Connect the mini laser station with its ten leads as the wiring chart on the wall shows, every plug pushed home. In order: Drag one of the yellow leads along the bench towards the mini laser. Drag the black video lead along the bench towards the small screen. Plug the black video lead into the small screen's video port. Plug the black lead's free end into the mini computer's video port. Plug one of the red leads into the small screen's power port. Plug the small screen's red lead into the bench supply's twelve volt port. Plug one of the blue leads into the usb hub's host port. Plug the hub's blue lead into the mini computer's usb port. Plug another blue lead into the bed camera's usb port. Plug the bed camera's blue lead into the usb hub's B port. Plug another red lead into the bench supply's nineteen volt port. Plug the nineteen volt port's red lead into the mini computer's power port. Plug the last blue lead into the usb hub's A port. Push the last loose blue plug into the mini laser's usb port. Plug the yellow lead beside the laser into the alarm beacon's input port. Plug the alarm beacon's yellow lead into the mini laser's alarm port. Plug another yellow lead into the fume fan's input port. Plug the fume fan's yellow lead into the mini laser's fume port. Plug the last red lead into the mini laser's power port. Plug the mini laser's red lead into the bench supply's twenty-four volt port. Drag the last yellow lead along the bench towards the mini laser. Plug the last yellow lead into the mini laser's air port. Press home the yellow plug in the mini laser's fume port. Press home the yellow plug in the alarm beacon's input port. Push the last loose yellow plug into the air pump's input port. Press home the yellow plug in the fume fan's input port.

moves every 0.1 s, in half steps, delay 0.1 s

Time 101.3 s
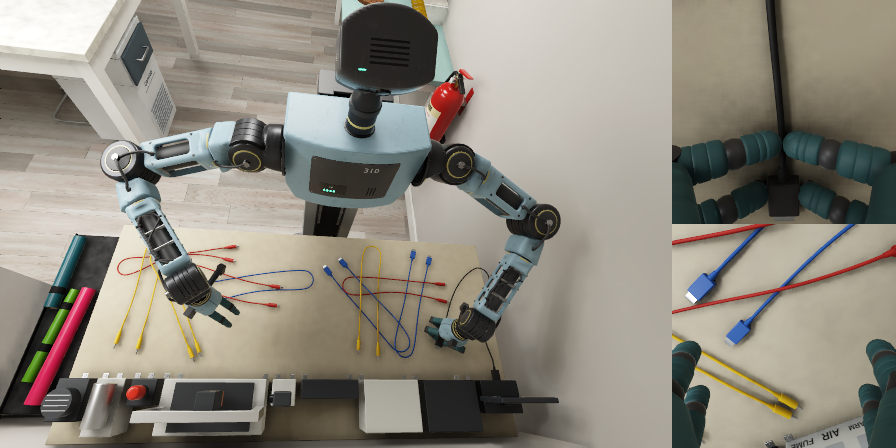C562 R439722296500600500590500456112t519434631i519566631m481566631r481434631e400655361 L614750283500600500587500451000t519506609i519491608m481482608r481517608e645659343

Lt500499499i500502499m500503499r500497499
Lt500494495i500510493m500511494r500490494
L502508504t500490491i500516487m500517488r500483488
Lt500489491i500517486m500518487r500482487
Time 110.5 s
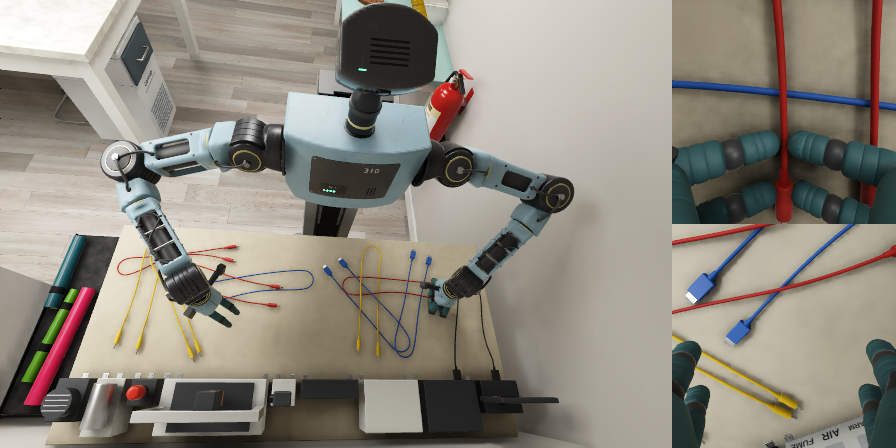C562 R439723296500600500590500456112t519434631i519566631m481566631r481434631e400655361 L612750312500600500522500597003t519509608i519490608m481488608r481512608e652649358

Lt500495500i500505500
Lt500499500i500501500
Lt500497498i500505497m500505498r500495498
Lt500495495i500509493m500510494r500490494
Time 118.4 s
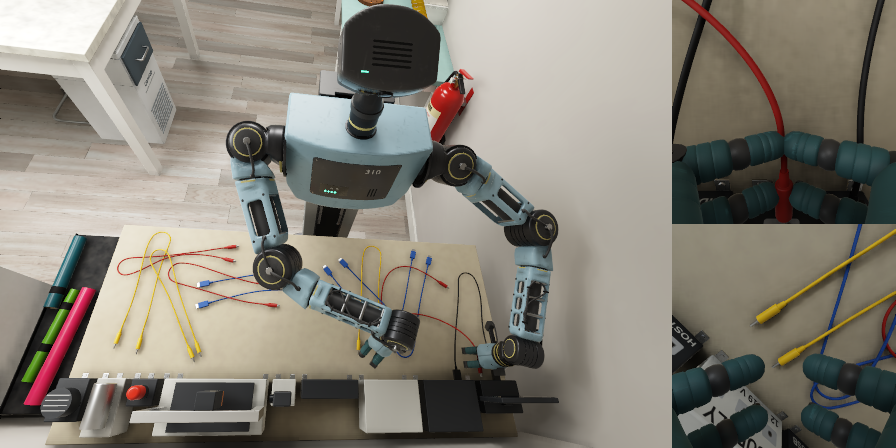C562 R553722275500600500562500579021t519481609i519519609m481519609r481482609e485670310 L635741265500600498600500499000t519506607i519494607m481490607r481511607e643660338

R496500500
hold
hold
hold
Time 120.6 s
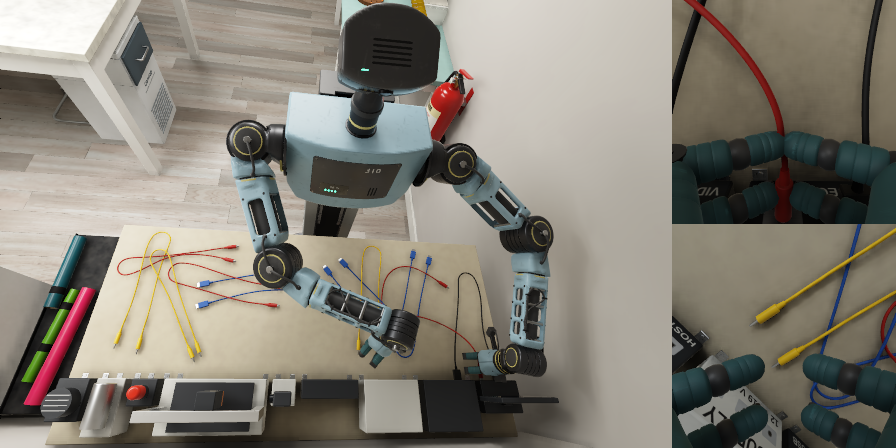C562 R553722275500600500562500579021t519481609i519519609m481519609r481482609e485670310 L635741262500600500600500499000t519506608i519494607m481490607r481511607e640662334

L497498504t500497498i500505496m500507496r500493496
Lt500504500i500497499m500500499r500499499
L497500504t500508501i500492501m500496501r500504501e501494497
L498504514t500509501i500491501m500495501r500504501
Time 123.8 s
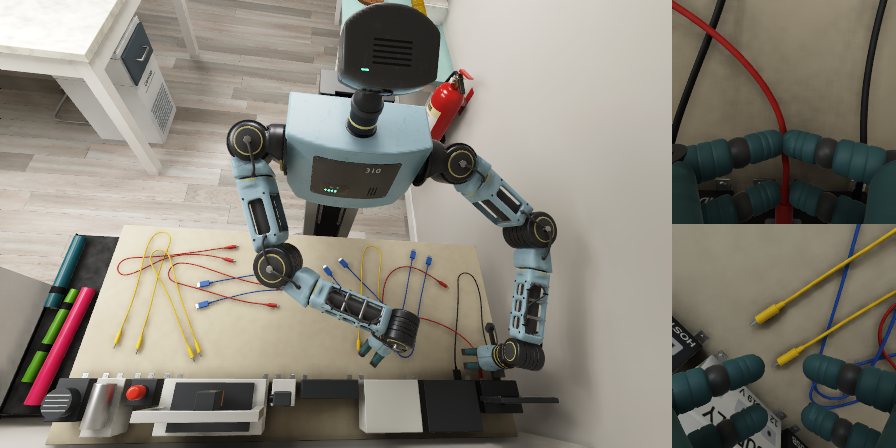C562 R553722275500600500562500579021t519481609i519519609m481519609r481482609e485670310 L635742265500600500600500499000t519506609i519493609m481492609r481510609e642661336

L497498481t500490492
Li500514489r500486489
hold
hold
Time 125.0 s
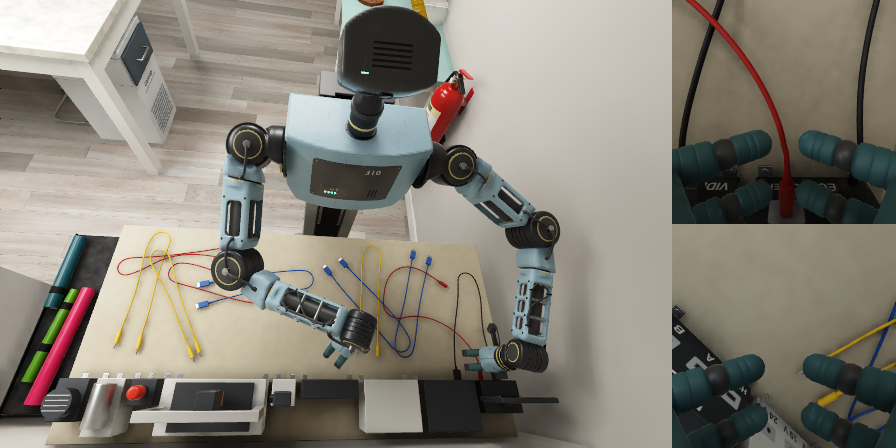C562 R524722275501600500562500579021t519481609i519519609m481519609r481482609e454676312 L634734265500600499600500500021t519519609i519482609m481482609r481518609e645656340

R368500507 L455452600503448501500
R382500504 L440476623503430501500
R419500504 L432492638503420501500
R459500502 L430500643503418501500
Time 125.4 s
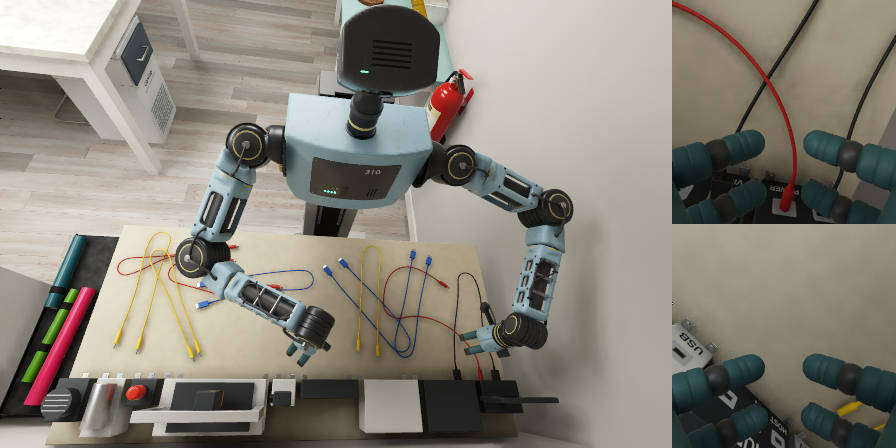C562 R503722276501600500562500579021t519481609i519519609m481519609r481482609e437675318 L626726282501600499595500532022t519519609i519481609m481481609r481519609e651648353

R486500503 L433502633504424503500
L444502614504434503500
L461502575504456503500
hold
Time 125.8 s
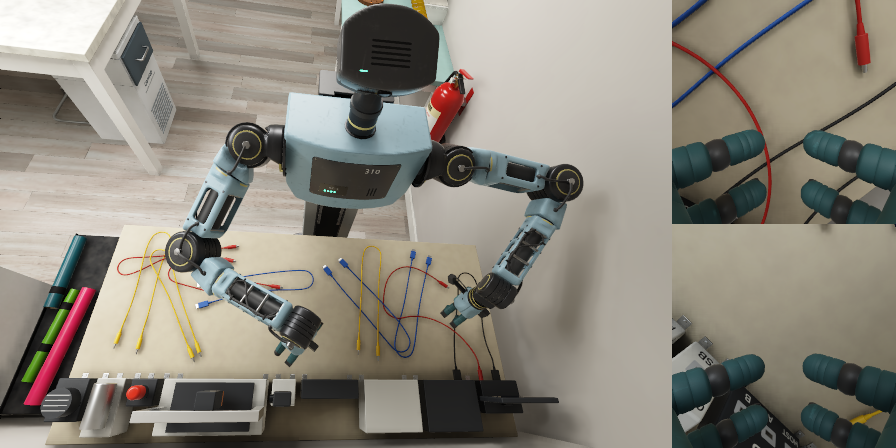C562 R500722276500600500562500579021t519481609i519519609m481519609r481482609e436675318 L617727301501600499575500566022t519519609i519481609m481481609r481519609e653641362

hold
hold
hold
hold
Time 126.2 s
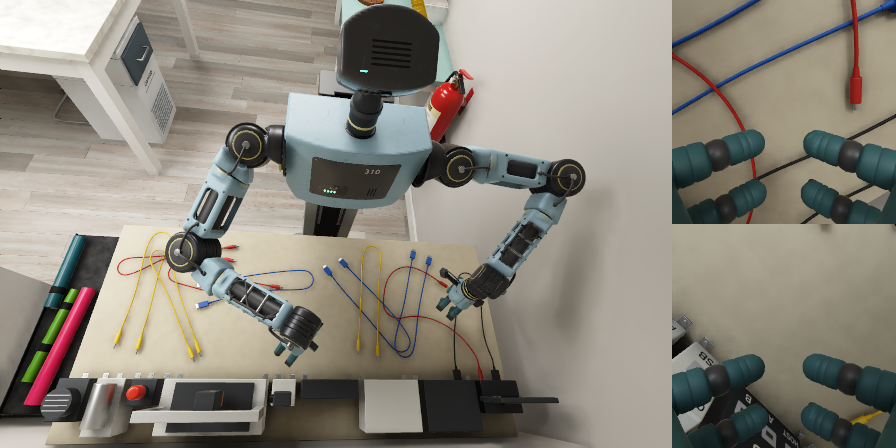C562 R500723276500600500562500579021t519481609i519519609m481519609r481482609e436675318 L614727306500600500568500573022t519519609i519481609m481481609r481519609e653640363

hold
hold
R497498504 L499498503
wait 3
B500499505
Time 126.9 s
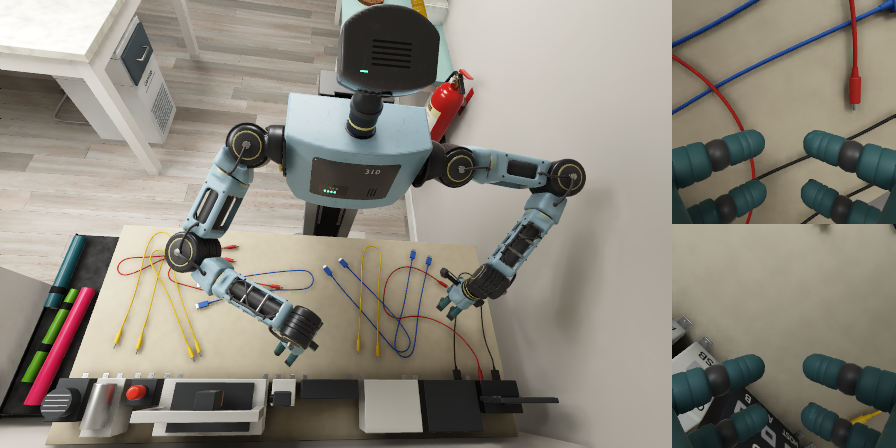C562 R500722276500600500562500579021t519481609i519519609m481519609r481482609e436675318 L614727306500600501569500573022t519519609i519481609m481481609r481519609e653640363

B499494518
B499488536
B499484550
B499483557
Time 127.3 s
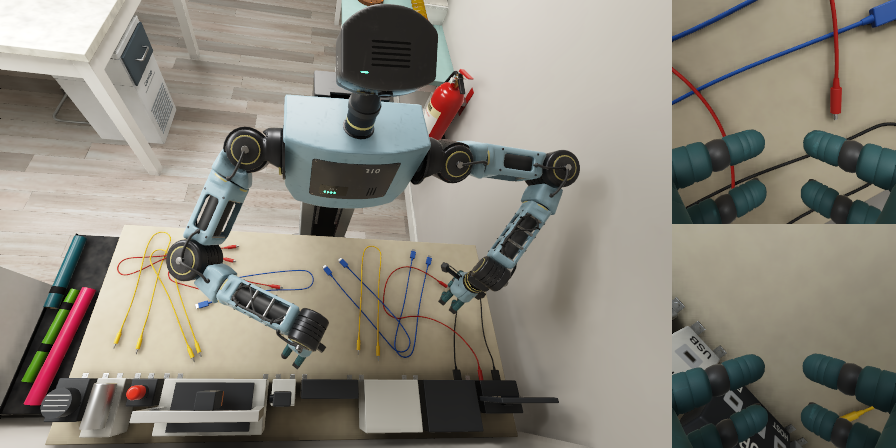C562 R505722274500600500556500583021t519481609i519519609m481519609r481482609e437675314 L617727313500600501563500578022t519519609i519481609m481481609r481519609e651640370

B498484554
B498487543
B499492526
hold
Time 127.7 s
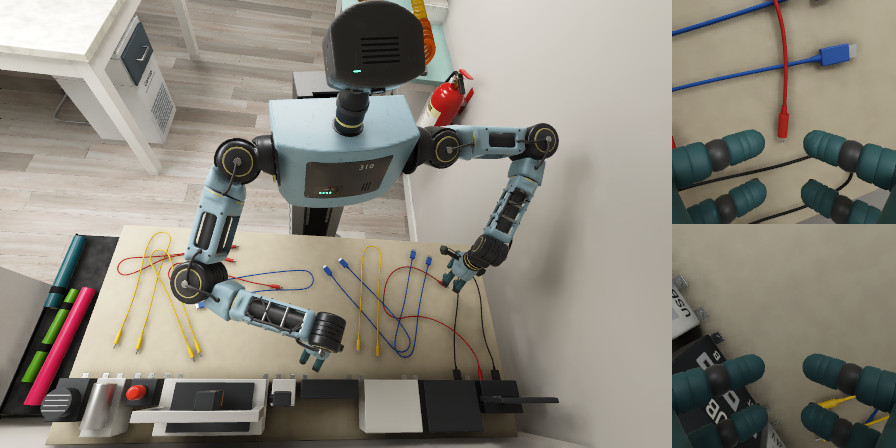C562 R514722273500600500543500590021t519481609i519519609m481519609r481482609e443675302 L620727327500600501551500586022t519519609i519481609m481481609r481519609e646640391

hold
hold
hold
hold
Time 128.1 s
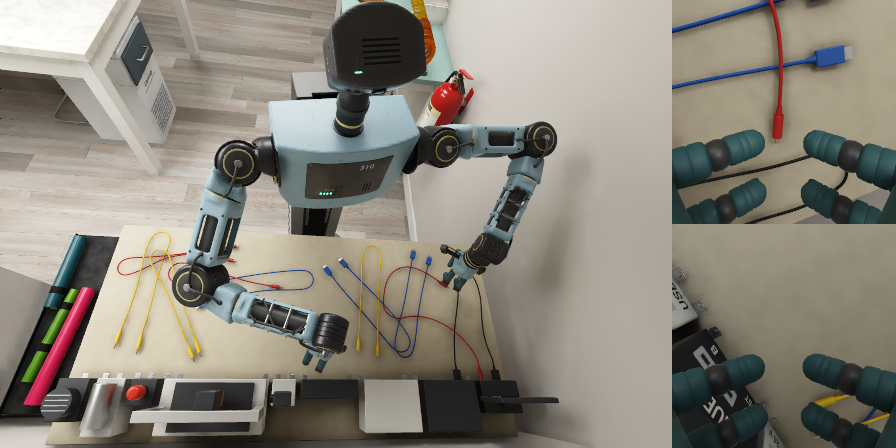C562 R515722273500600500542500591021t519481609i519519609m481519609r481482609e444675300 L620727328500600501550500586022t519519609i519481609m481481609r481519609e645640393

hold
hold
R498500501
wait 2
L490526503500504500500
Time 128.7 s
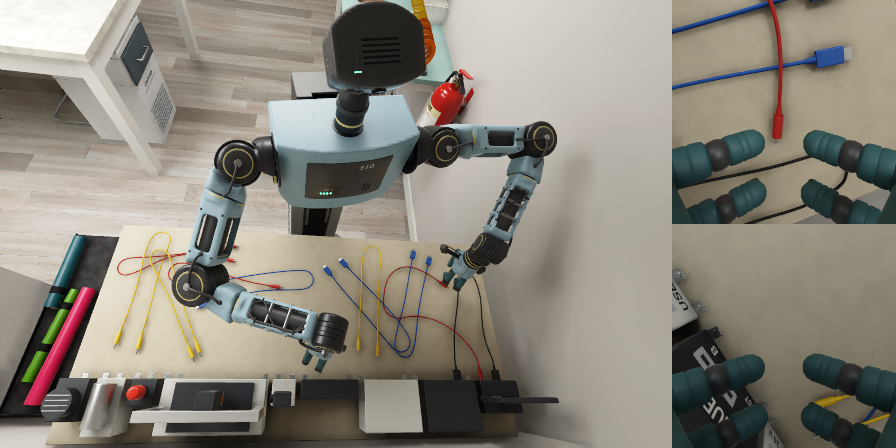C562 R515722273500600500542500591021t519481609i519519609m481519609r481482609e444675300 L620727328500600501551500586022t519519609i519481609m481481609r481519609e645640393

L486558503500508500500
L481590503497512499500
L483602502497512499500
L488592503
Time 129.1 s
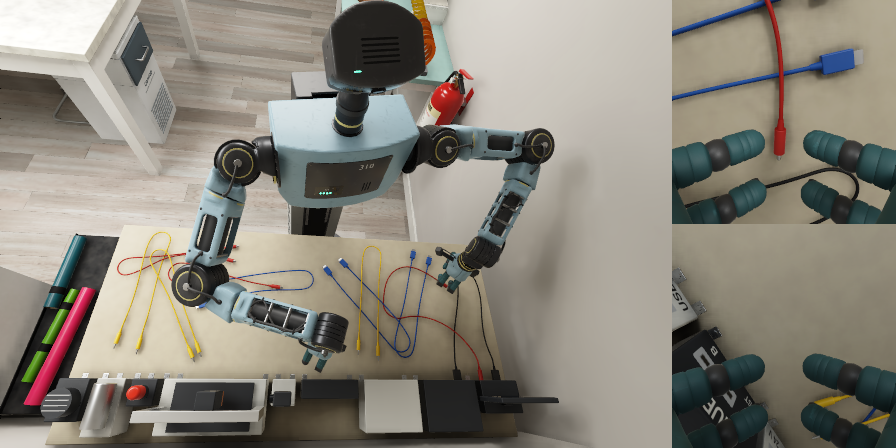C562 R515722273500600500542500591021t519481609i519519609m481519609r481482609e444675300 L618735328500600501554500584022t519519609i519481609m481481609r481519609e645644390

L493572504
L497542504
L496520502
hold
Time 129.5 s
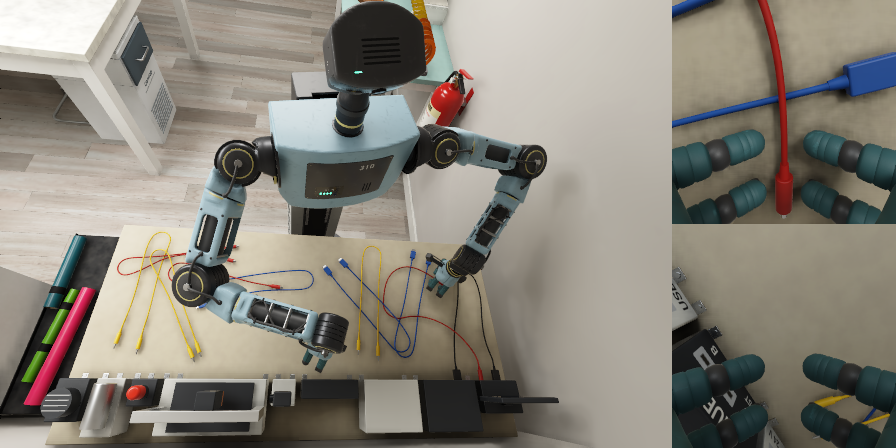C562 R515722273500600500542500591021t519481609i519519609m481519609r481482609e444675300 L617749328500600500557500582022t519519609i519481609m481481609r481519609e644652385

L497504504
hold
Lt500496501i500504501m500504501r500496501
hold
Lt500496501i500505501m500504501r500496501
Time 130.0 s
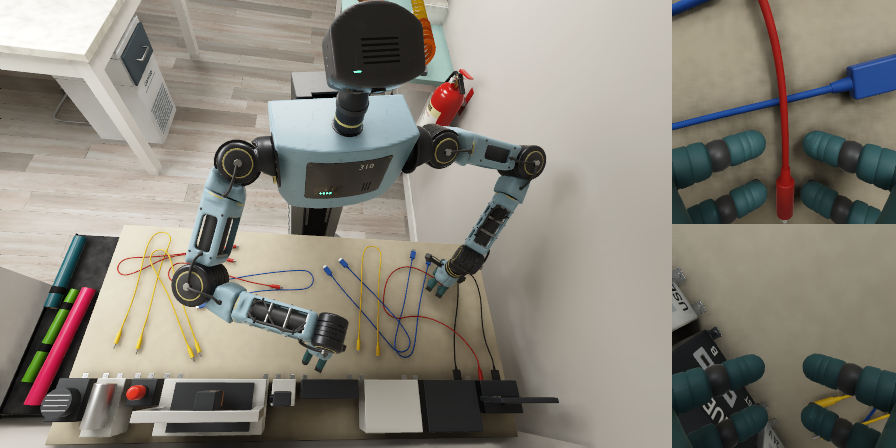C562 R515722273500600500542500591021t519481609i519519609m481519609r481482609e444675300 L617750328500600500557500582020t519518609i519482609m481482609r481518608e644652385

Lt500495500i500505500m500505500r500495500
L499506503t500495500i500505500m500505500r500495500
Lt500495500i500505500m500505500
L499504503t500496501i500504501m500499501r500501501
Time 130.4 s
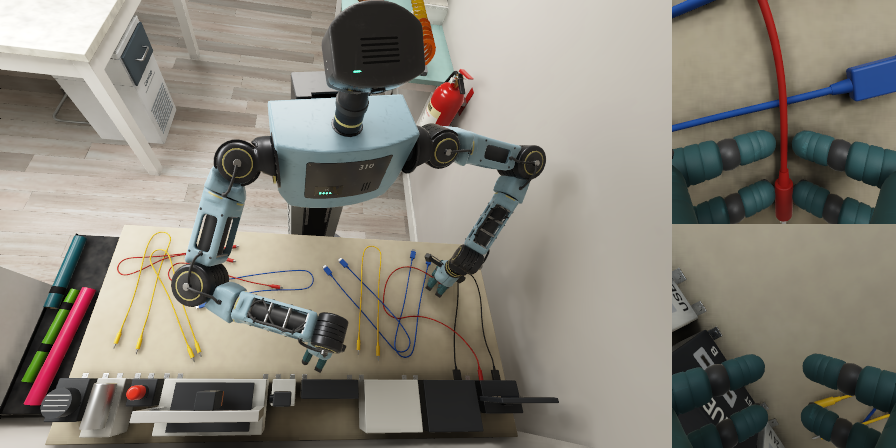C562 R515722273500600500542500591021t519481609i519519609m481519609r481482609e444675300 L617750328500600500557500582007t519511608i519488608m481488608r481513608e644652385

Lt500496501i500504501
Lt500496501i500504501
Lt500499500i500501500m500500501
Lt500497498i500505497m500505497r500495497
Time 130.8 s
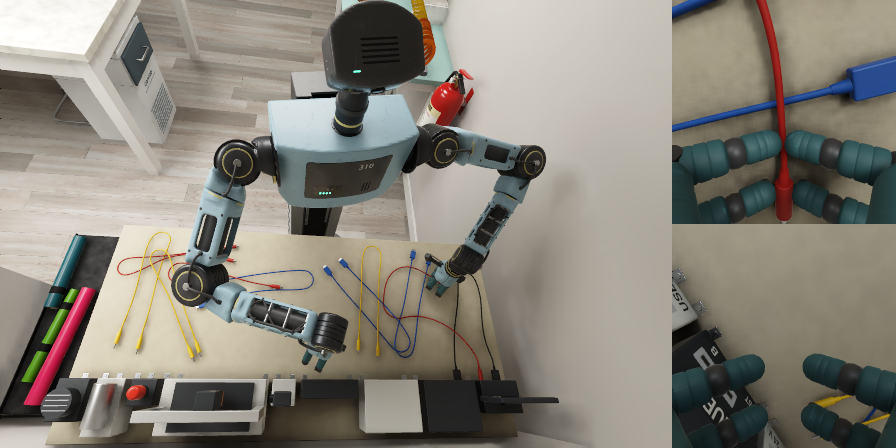C562 R515722273500600500542500591021t519481609i519519609m481519609r481482609e444675300 L617749328500600500557500582001t519508609i519491609m481487609r481513609e644652385

Lt500495495i500509493m500510494r500490494
Lt500492494i500512491m500512492r500487492
hold
Lt500493495r500489493
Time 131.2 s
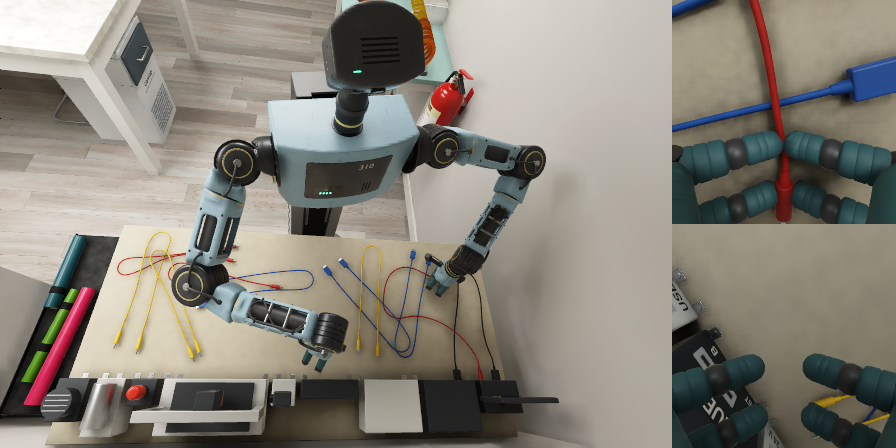C562 R515722273500600500542500591021t519481609i519519609m481519609r481482609e444675300 L617750328500600500557500582000t519507608i519492608m481489608r481511608e644652385

Lr500490493
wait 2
R495500513500480500500t500498500i500502500m500502500r500497500 L499466503
R493500526500458500500 L498428501500502500500
R490498538500434500500t500498500i500502500m500502500 L496388497500516500500
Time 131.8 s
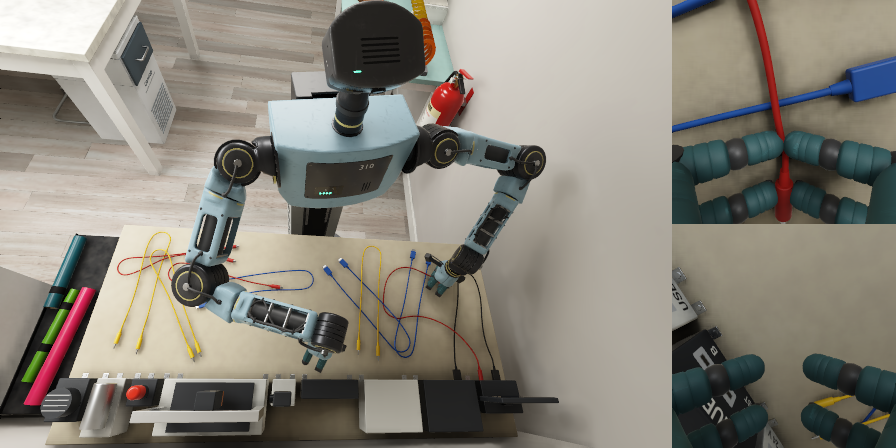C562 R515723274500600500537500593023t519480609i519519609m481519609r481481609e443675300 L617747328500600500557500582000t519507608i519492608m481489608r481511608e645649387

R487498546500422500500 L488372490500534500500
R487498551500414500500 L467390460500546500500
R487500551500412500500 L443422428502552499500
R489500550500412500500 L423462397501552497500
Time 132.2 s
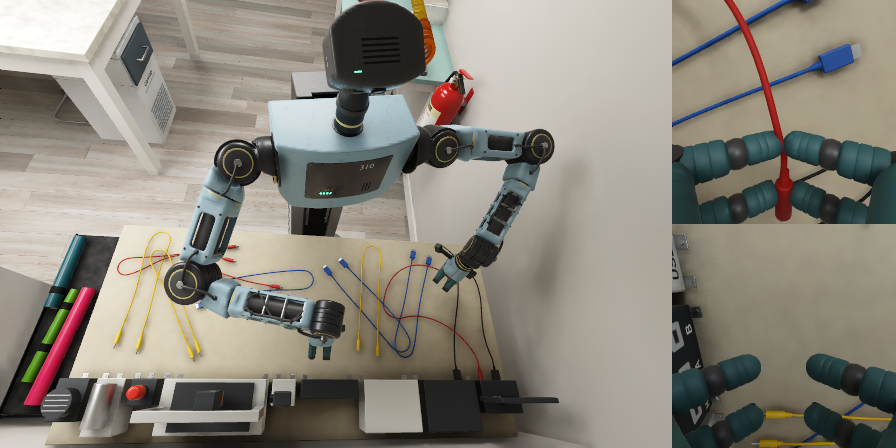C562 R513722281500600500497500600025t519479609i519521609m481521609r481479609e439674301 L615729326500600499569501573000t519507608i519492608m481489608r481511608e645644389

R488500548500414500500 L413490382499552498500
R488500544500422500500 L407508378499552498500
R490500538502436499500 L405512379497552499500e447572364
R493500526502460499500 L404514380497554499500e435558367
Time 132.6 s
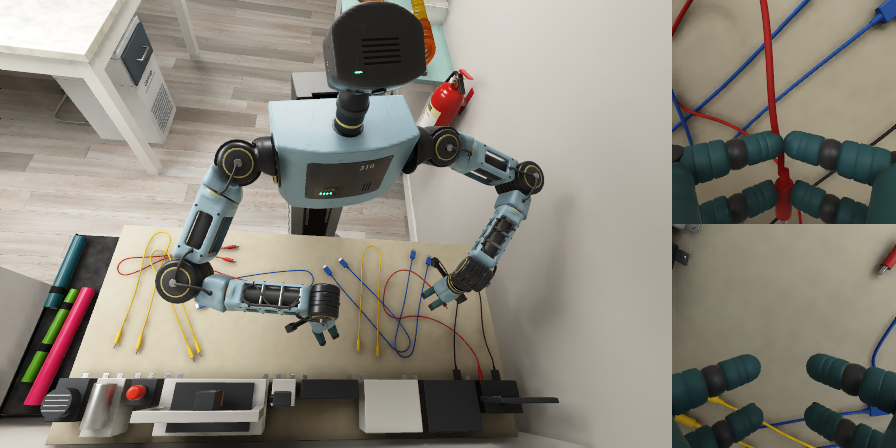C562 R511722289500600499447501585025t519479609i519521609m481521609r481479609e436672301 L602726306500600500588500547000t519507608i519492608m481489608r481511608e642659370

R495500513502480499500 L406514381497554499500e424542372
L408520380497552499500
L416528383496550500500
L434542397496536500500
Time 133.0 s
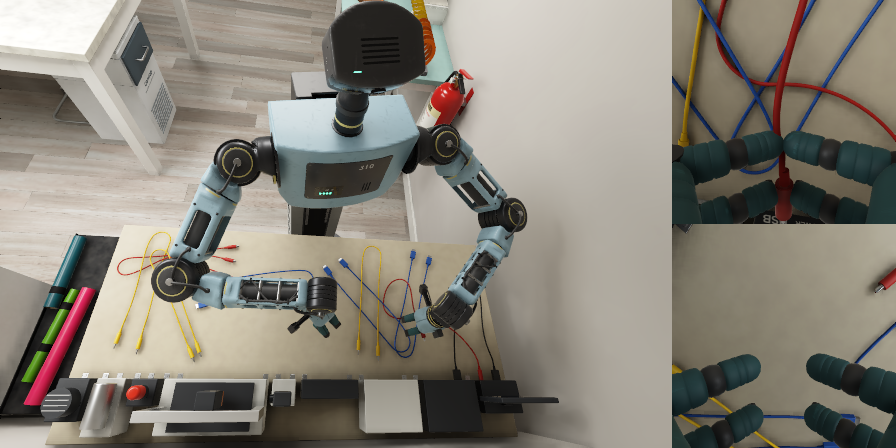C562 R511722292500600500433500574025t519479609i519521609m481521609r481479609e434671302 L586729285500600500599500517000t519507608i519492608m481489608r481511608e629668347

L455554413496522500500
L476556438
L491548458
L498530479
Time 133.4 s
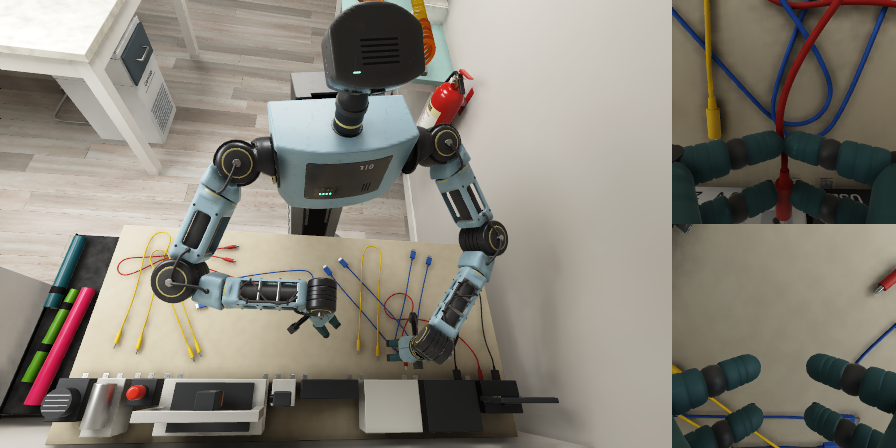C562 R510722292500600500433500574025t519479609i519521609m481521609r481479609e434671302 L576737268500600500600500500000t519507608i519492608m481489608r481511608e615671334

L501514493
L503504501497500499500
hold
hold
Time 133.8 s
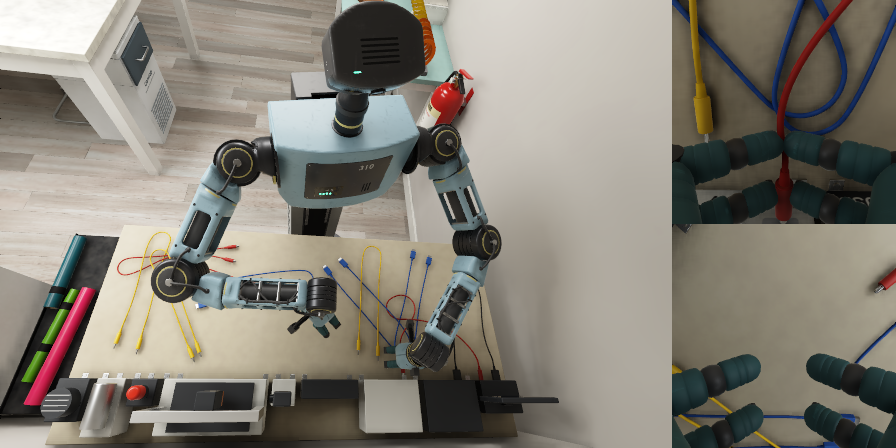C562 R510722292501600500433500574025t519479609i519521609m481521609r481479609e434671302 L576741266500600499600500500000t519507608i519492608m481489608r481511608e612673333

hold
hold
L501500502
R501498502 L503500501
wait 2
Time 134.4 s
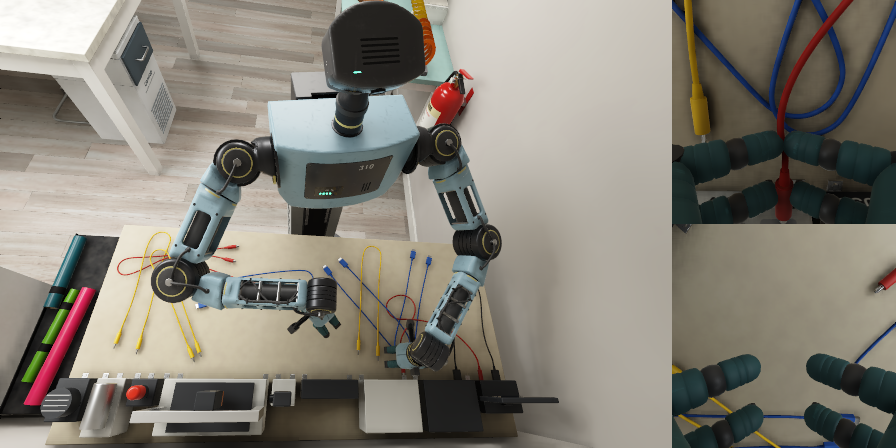C562 R511722292501600500433500574025t519479609i519521609m481521609r481479609e434671302 L576742265500600499600500500000t519507608i519492608m481489608r481511608e612673333

R501500502
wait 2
L498498501
L495496498
L494496496
L494496496
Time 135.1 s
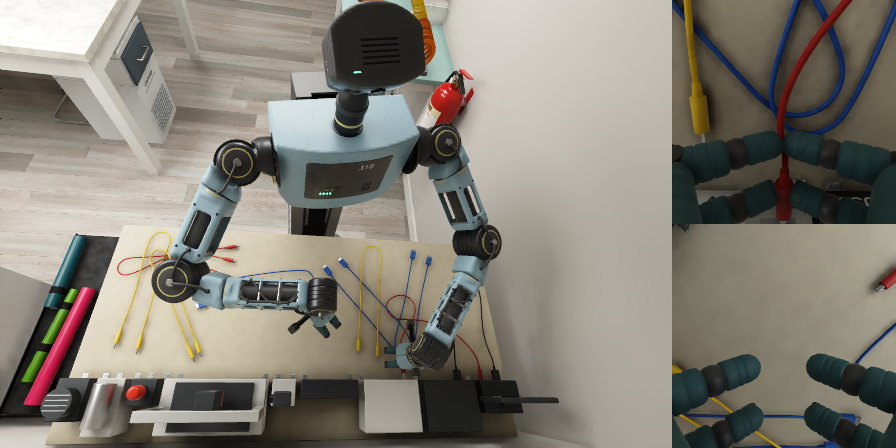C562 R511722292501600500433500574025t519479609i519521609m481521609r481479609e435671302 L576741265500600499600500500000t519507608i519492608m481489608r481511608e612672332

L496498495
L496498493
L498498492
L498498492
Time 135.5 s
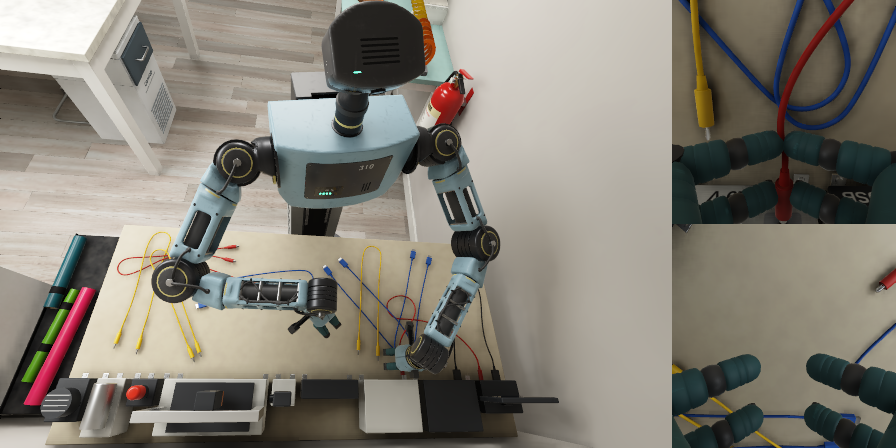C562 R511722292501600500433500574025t519479609i519521609m481521609r481479609e435671302 L575741264500600499600500500000t519507608i519492608m481489608r481511608e611672331

L500500491
L499500489
L499500489
hold
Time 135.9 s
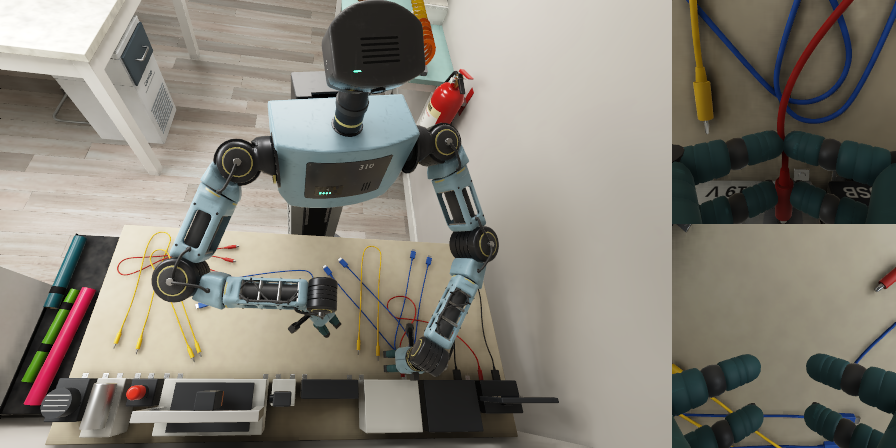C562 R511722292501600500433500574025t519479609i519521609m481521609r481479609e435671302 L575741263500600499600500500000t519507608i519492608m481489608r481511608e609672330

hold
hold
hold
hold
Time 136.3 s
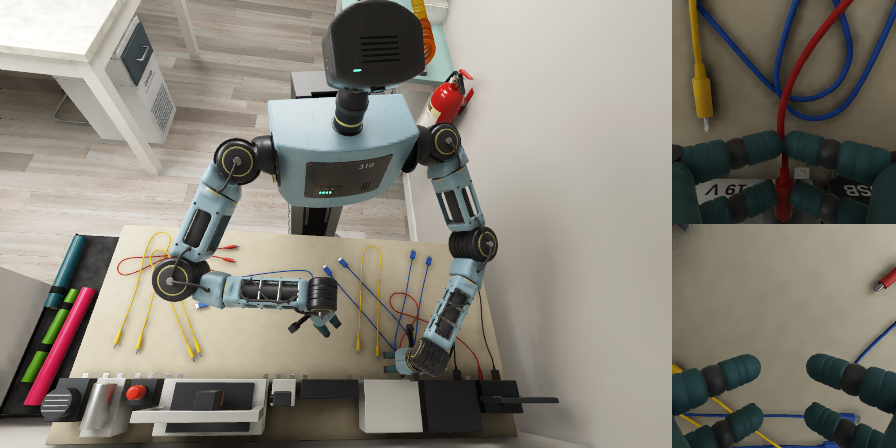C562 R511722292501600500433500574025t519479609i519521609m481521609r481479609e435671302 L575741262500600498600500500000t519507608i519492608m481489608r481511608e609672330

hold
hold
L500498500501500502500i500510492m500510493
L499498503t500499498i500505496m500505496r500495496
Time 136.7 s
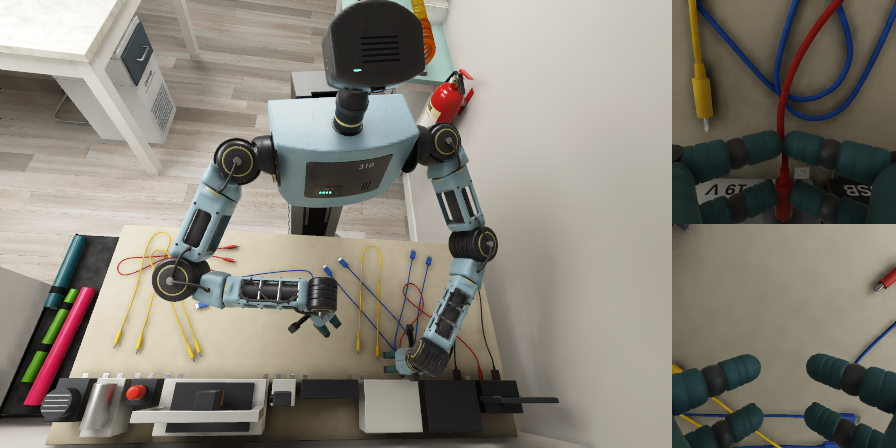C562 R511722292501600500433500574025t519479609i519521609m481521609r481479609e435671302 L575741262500600498600500500000t519507608i519492608m481489608r481511608e609672330

Lt500505501i500497500m500499500r500501500
L500500504t500508501i500493501m500496501r500504501
L499504516503500501500t500508501i500492501m500496501r500504501
L500508527504500500500t500505501i500494501m500496501r500504501
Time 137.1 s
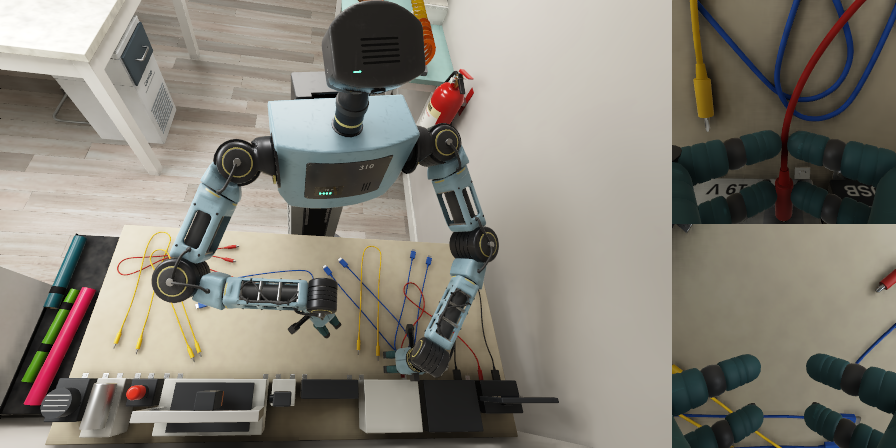C562 R511723292501600500433500574025t519479609i519521609m481521609r481479609e435671302 L575741262500600498600500500005t519511608i519490608m481488608r481513608e609672331

L499508525i500498500m500498500r500502500
Lt500499500
Lt500499500r500499500
hold
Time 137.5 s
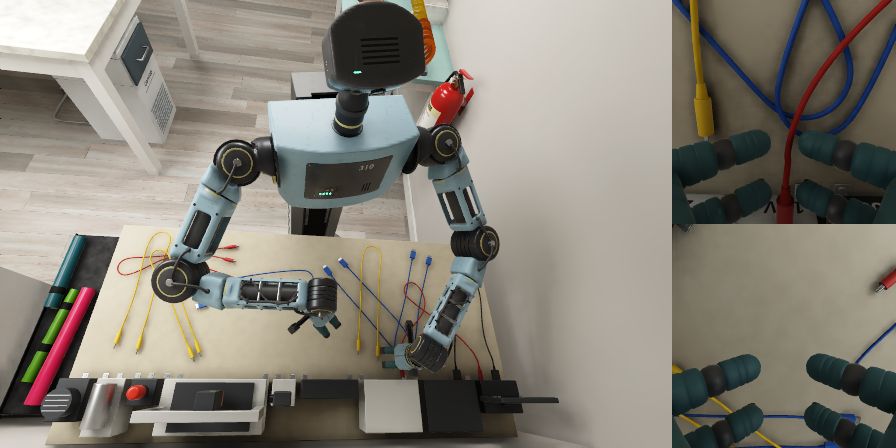C562 R511722292501600500433500574025t519479609i519521609m481521609r481479609e435671302 L575743265500600500600500500015t519516609i519484609m481484609r481516609e611673332

hold
Lt500495500i500505500m500505500r500495500
hold
Lt500495500i500505500r500495500
Lt500495500i500505500m500505500r500495500
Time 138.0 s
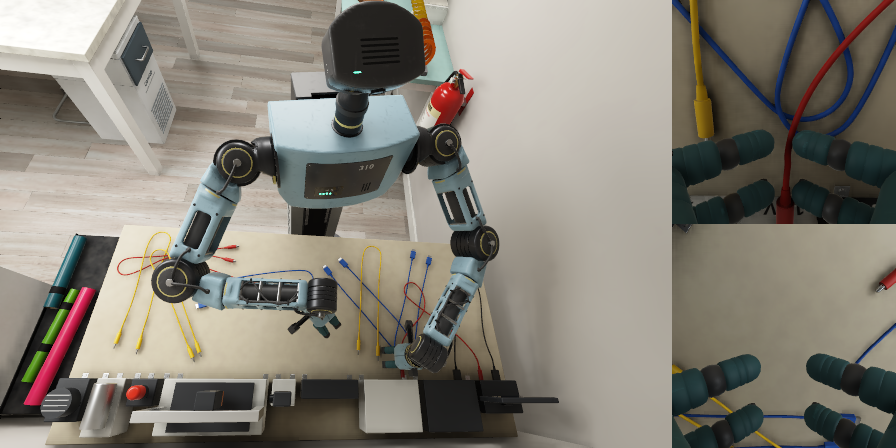C562 R511722292501600500433500574025t519479609i519521609m481521609r481479609e435671302 L575743266500600500600500500008t519511609i519488609m481487609r481512609e611673332

Lt500495500i500505500m500505500r500495500
Lt500495500i500505500m500499500r500501500
L499498503t500495500i500505500m500499500
L501494502t500494499i500506499r500501499
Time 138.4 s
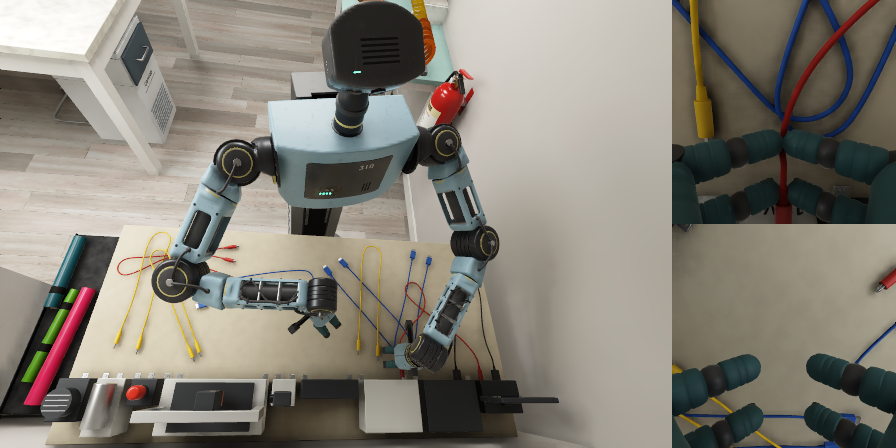C562 R511722292501600500433500574025t519479609i519521609m481521609r481479609e435671302 L575743266500600500600500500000t519507610i519492610m481489610r481510610e611673332

L500494500t500498497i500503497m500503498r500497498
L500494496t500495495i500507494m500507496r500492496
L500496491t500494494i500509493m500509495r500491495
L500498487i500510492m500509494r500491494
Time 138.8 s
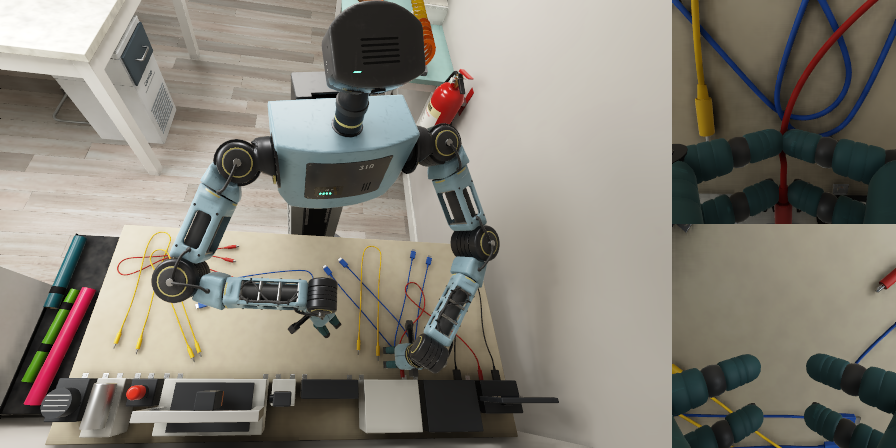C562 R511722292501600500433500574025t519479609i519521609m481521609r481479609e435671302 L575742265500600501600500500000t519506610i519492610m481490609r481509609e611673332

L500498482t500493494i500511491m500510493r500490493
L499498480t500492493i500512490m500511492r500489492
L500498478t500491492i500514489m500513490r500487490
L499498480t500490492i500515488m500514489r500486489
